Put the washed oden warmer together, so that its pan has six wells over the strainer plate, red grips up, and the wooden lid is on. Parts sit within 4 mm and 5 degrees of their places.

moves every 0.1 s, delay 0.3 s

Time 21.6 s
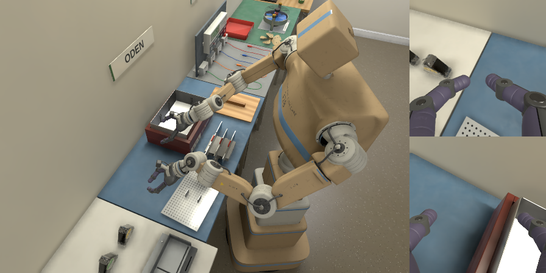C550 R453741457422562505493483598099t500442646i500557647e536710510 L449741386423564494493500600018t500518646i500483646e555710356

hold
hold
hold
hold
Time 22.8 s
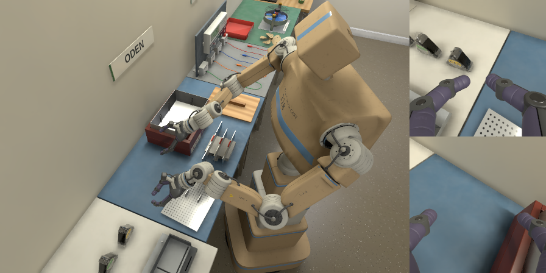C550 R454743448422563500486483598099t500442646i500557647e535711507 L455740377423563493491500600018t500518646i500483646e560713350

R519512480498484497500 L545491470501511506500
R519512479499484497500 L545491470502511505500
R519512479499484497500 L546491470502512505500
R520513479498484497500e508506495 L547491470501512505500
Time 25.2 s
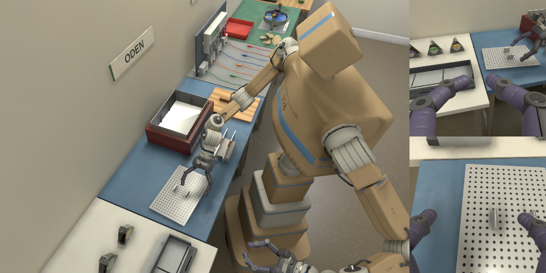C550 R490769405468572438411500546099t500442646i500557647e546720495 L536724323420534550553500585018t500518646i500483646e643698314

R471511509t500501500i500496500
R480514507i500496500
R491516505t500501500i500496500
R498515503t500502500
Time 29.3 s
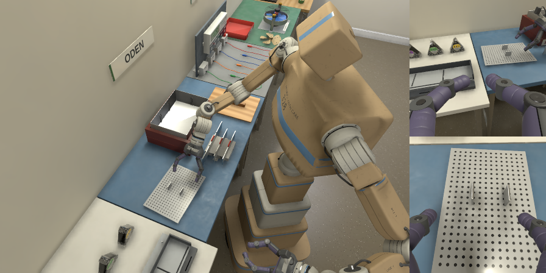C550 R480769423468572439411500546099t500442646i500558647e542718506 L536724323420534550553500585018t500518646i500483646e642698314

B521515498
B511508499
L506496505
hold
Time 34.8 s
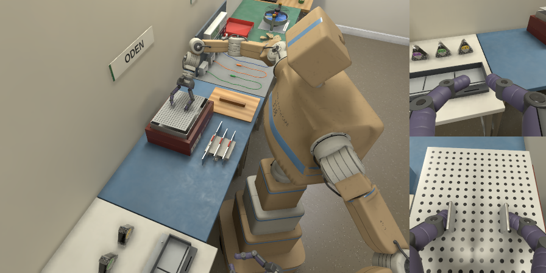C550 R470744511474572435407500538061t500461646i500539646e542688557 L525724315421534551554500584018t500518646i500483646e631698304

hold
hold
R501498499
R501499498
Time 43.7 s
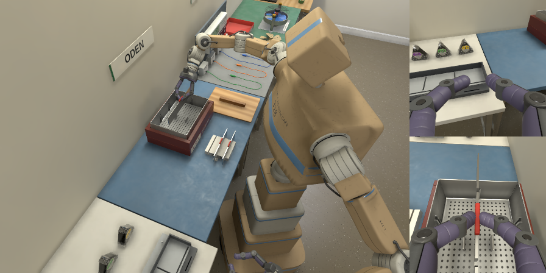C550 R471734512467560427408499540000t500491644i500507644e550686563 L525724315421534551554500584018t500518646i500483646e631698304

R501499501501501500500
hold
hold
hold
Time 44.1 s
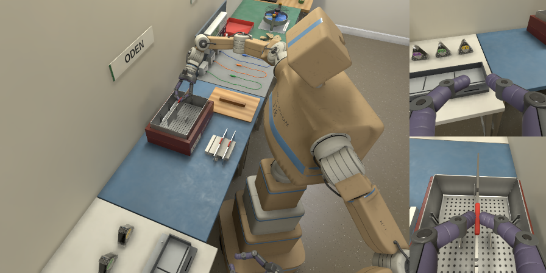C550 R470736512467560428409498541000t500491644i500507644e548687562 L525724315421534551554500584018t500518646i500483646e631698304

hold
hold
R502498499
hold
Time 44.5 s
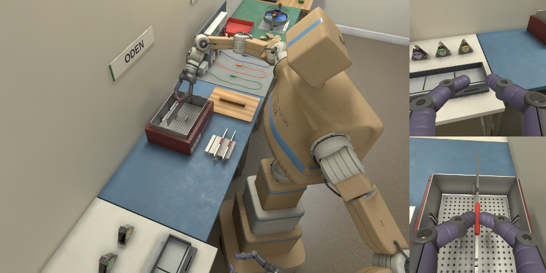C550 R470736513466561428409498541000t500491644i500507644e548687562 L525724315421534551554500584018t500518646i500483646e631698304

hold
hold
R501500500500499500500
R500501500500498498500
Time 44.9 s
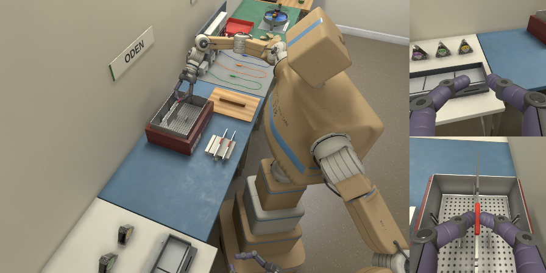C550 R470736512466561428409498541000t500491644i500507644e549687562 L525724315421534551554500584018t500518646i500483646e631698304

R500502500501498498500
R500503500501499499500
R501504500
R502504500
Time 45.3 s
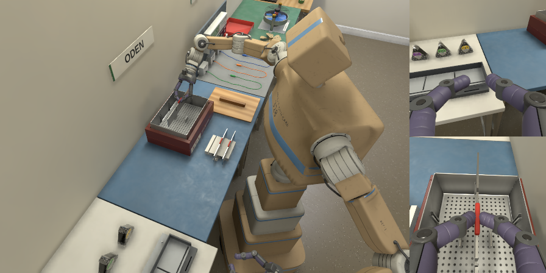C550 R470737512469562428408499539000t500491644i500507644e546687560 L525724315421534551554500584018t500518646i500483646e631698304

R501502499
R500501498499500500500
R501501499498500501500
R502502501498500501500
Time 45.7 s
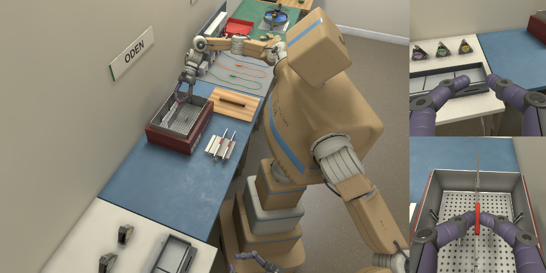C550 R470739512469562428408500539000t500491644i500507644e546688560 L525724315421534551554500584018t500518646i500483646e631698304

R502503502498500501500
R502504502
R502504501
R502504500
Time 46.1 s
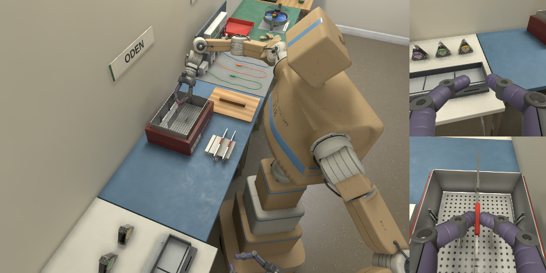C550 R470740512469560426408500539000t500491644i500507644e546688559 L525724315421534551554500584018t500518646i500483646e631698304

R501503500
R501504500
R501504500
R502504500
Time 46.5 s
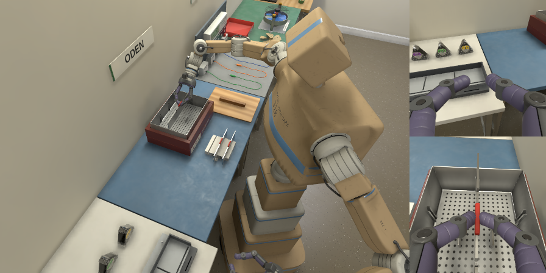C550 R470743512469559426408500539000t500491644i500507644e546690559 L525724315421534551554500584018t500518646i500483646e631698304

R502504500
R502504500
R501504500
R501504500
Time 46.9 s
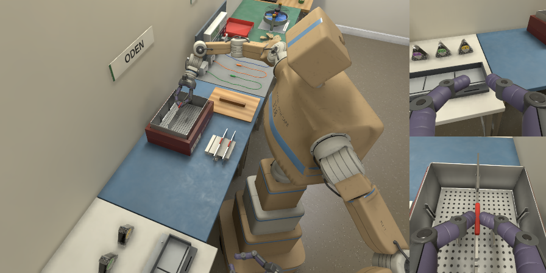C550 R470746512469559426408500539000t500491644i500507644e545691558 L525724315421534551554500584018t500518646i500483646e631698304

R501504500
R501504500
R501504500
R501504500
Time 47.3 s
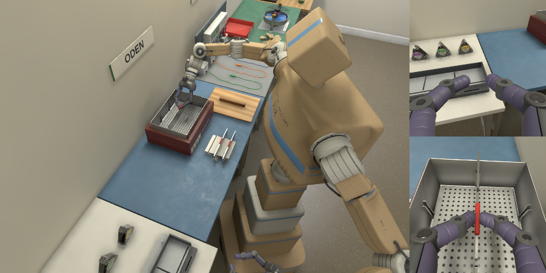C550 R470748512469559426408500539000t500491644i500507644e545691558 L525724315421534551554500584018t500518646i500483646e631698304

R502504500
R502504500
R501504500
R501504500
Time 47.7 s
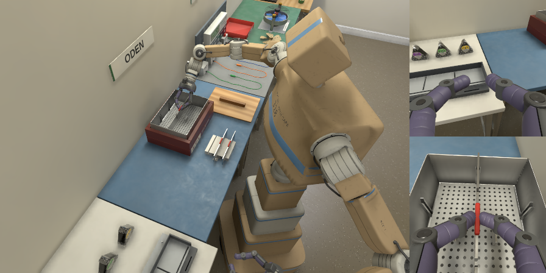C550 R470751512469559426408500539000t500491644i500507644e544693557 L525724315421534551554500584018t500518646i500483646e631698304

R501504500
R502504500
R501503500
R501504500
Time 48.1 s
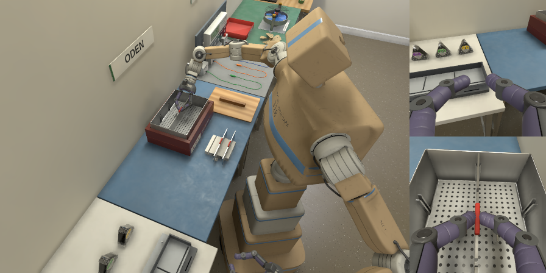C550 R470753512469559426408500539000t500491644i500507644e544693556 L525724315421534551554500584018t500518646i500483646e631698304

R501504500
R501504500
R501503500
hold
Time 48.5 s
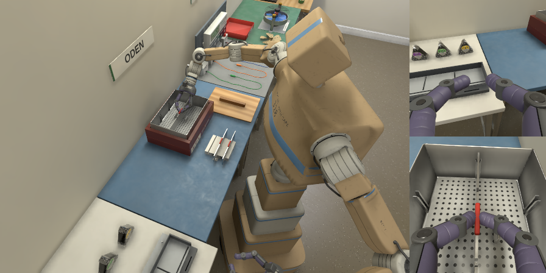C550 R470756512469559426408500539000t500491644i500507644e543694555 L525724315421534551554500584018t500518646i500483646e631698304

R502499500
hold
hold
Rt500517491i500475485
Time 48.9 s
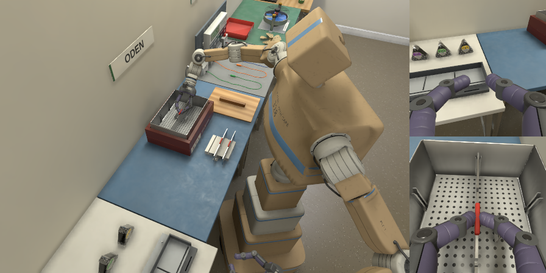C550 R470757512469559426408500539000t500491644i500507644e543695555 L525724315421534551554500584018t500518646i500483646e631698304

R501498500t500504498i500493497
Rt500498500i500501500
R501496500t500497500i500503500
R501489500t500497500i500504500
R501480500t500501500i500500499
R502471500t500496500i500506500
R502467501t500495501i500507501
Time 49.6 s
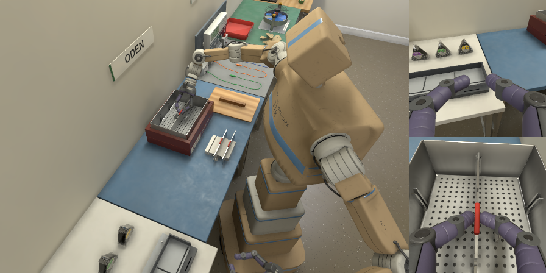C550 R470756512469559426408500539004t500488645i500509645e543695555 L525724315421534551554500584018t500518646i500483646e631698304

R502472500t500494501i500507502
R501479500t500496501i500505502
R501489500
hold
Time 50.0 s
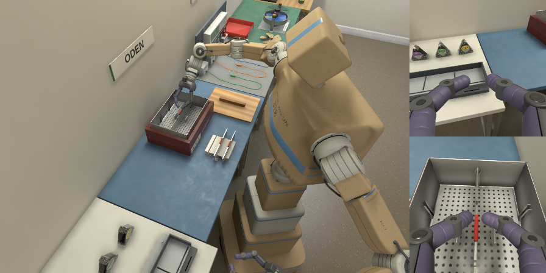C550 R470746513468560426408500539013t500485645i500514645e545691558 L525724315421534551554500584018t500518646i500483646e631698304

hold
hold
B498502495
B491507482
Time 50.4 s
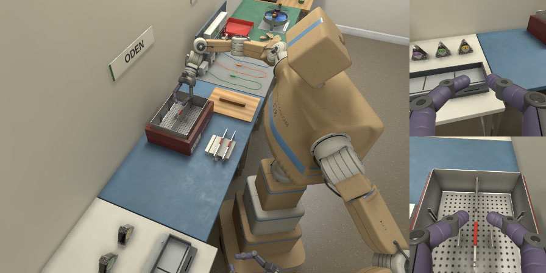C550 R470741512469559426408500539021t500481646i500519647e546689559 L525724315421534551554500584018t500518646i500483646e631698304

Rt500499500 B481514465
B474520451
B469524441
B469524441
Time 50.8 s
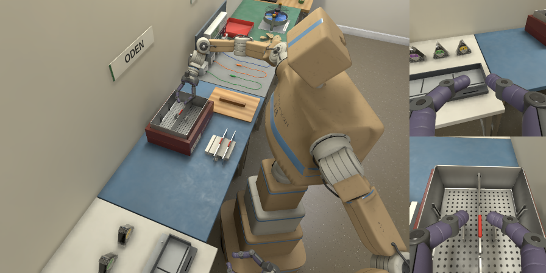C550 R478741517465559427410500543021t500481646i500519647e557689559 L522724316424534555558500581018t500518646i500483646e629698300

B471523444
B479517458
B487511474
hold
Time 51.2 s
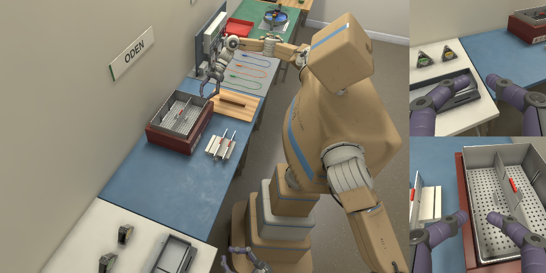C550 R506740526454559434418499557022t500480646i500519647e586689557 L520724320433534566570500571018t500518646i500483646e622698290

hold
hold
hold
hold
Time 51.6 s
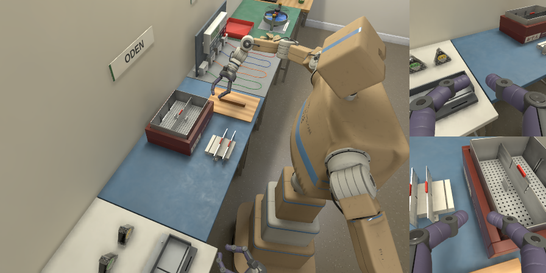C550 R517740527450559437422499562022t500480646i500519647e602689553 L517724322437534570575500567018t500518646i500483646e616698284

R504503488
R505509476
R507513465500498500500
R508516458501495500500
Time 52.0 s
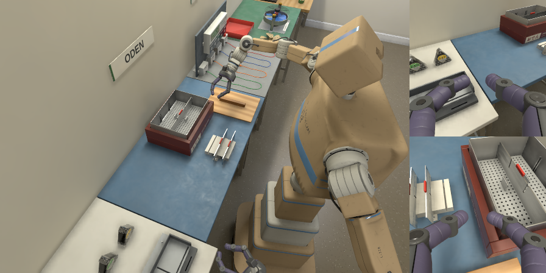C550 R517741528450559437422500562022t500480646i500519647e602689553 L517724323437534570574500567018t500518646i500483646e616698284

R509518455502492499500
R509518454502491499500
R509518455502490499500
R509518455502490499500
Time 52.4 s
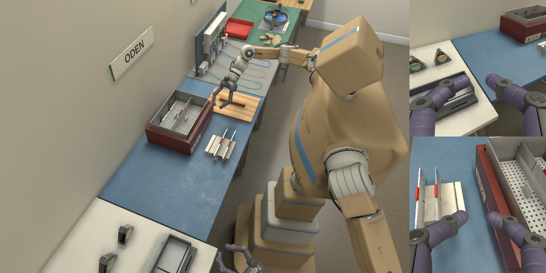C550 R520749509455561435417499556022t500480646i500519647e605697550 L517724322437534570574500567018t500518646i500483646e616698284

R508517457501491499500
R507516461501492499500
R506512469501494499500
R505507479501496500500
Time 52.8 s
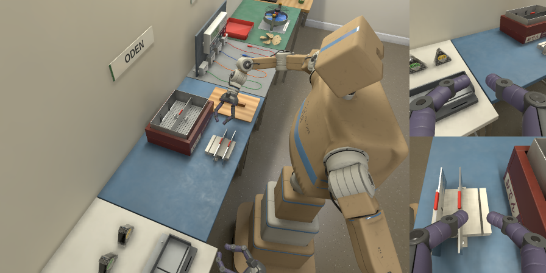C550 R523757490466563431410500544022t500480646i500519647e600704545 L517724322437534570574500567018t500518646i500483646e616698284

R503503489
R502500497500500500500
hold
hold
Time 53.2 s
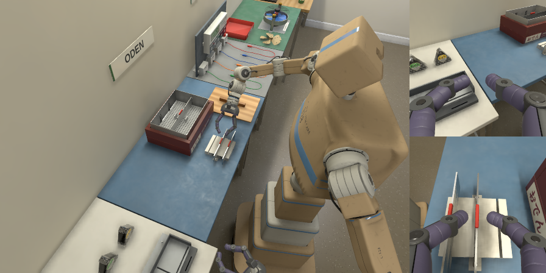C550 R525761479471564429408500538022t500480646i500519647e597707541 L517724322437534570574500567018t500518646i500483646e616698284

hold
hold
R501499501
R501499502
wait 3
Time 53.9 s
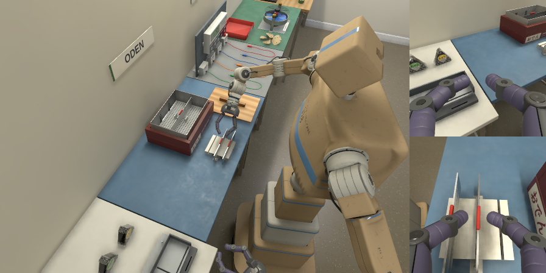C550 R525761479470564429408500538022t500480646i500519647e598707541 L517724322437534570574500567018t500518646i500483646e616698284

R499509498t500502500i500496499
R498519495t500509497i500485495
R499521495t500503499i500494498
R500516499t500510497i500486495
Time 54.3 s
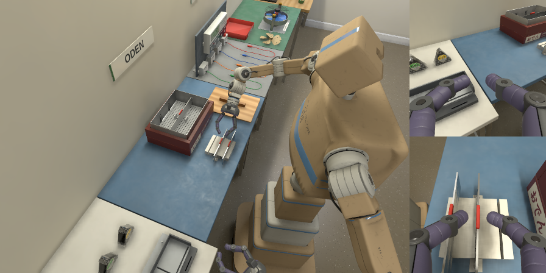C550 R525763479470564429408500539021t500481646i500518647e597708541 L517724322437534570574500567018t500518646i500483646e616698284

R501512500t500501502i500501503
R502508501i500501503
R502504501t500501500i500497500
Rt500514493i500479489
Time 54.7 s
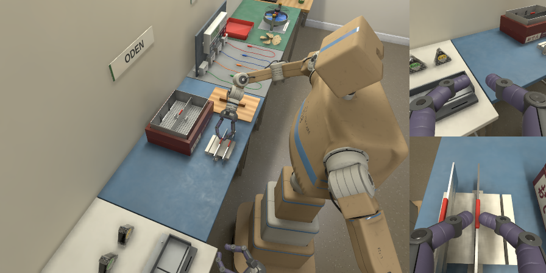C550 R524771478470564429408500538002t500488644i500507644e596711538 L517724322437534570574500567018t500518646i500483646e616698284

Rt500518491i500474485
Rt500512495i500483492
hold
Ri500484492
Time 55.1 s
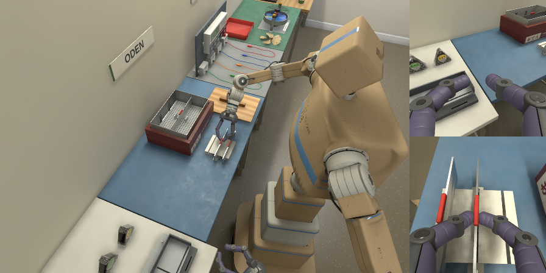C550 R524772478471564429408500538000t500489644i500506645e596711537 L517724322437534570574500567018t500518646i500483646e616698284

R501496500
R501484500
R500470501
R497456502
R493449504500501500500t500513494i500481490
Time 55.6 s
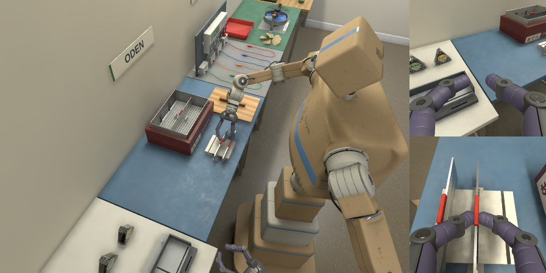C550 R524771478471564429408500538001t500489645i500507645e596711538 L517724322437534570574500567018t500518646i500483646e616698284

R487450506500506500500t500516492i500477487
R483459507499511500500t500519490i500474484e496486508
R483468507499516500500t500521489i500470481
R485474507500518500500t500524486i500467477
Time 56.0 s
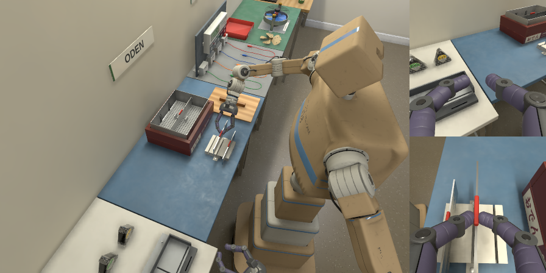C550 R522755479470565430408499539000t500489645i500507645e595706541 L517724322437534570574500567018t500518646i500483646e616698284

R485479507500519500500t500526484i500464473
R483481507500520501500
R482483506500520501500t500525485
R482483507500519501500i500464474
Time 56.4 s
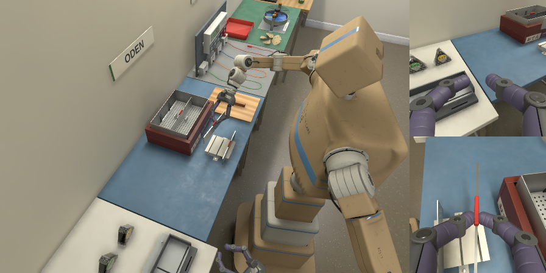C550 R514741482456565438419500558000t500490645i500506645e595702544 L517724322437534570574500567018t500518646i500483646e616698284

R481484508500519501500
R481486507500519501500
R479486507500520501500e481516477
R478487508500520501500e475534453
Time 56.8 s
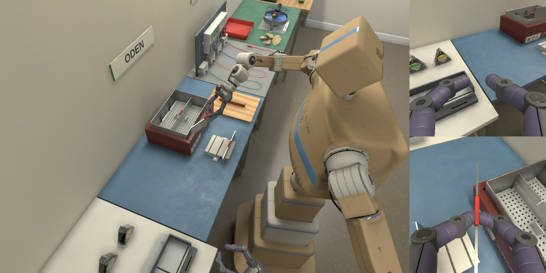C550 R506734485439565454439499579000t500491644i500506645e593702543 L517724322437534570574500567018t500518646i500483646e616698284

R478490509501520500500e472538440
R479493508501519500500e475524445
R478494508501520500500e479511460
R478495508501520500500e485505472
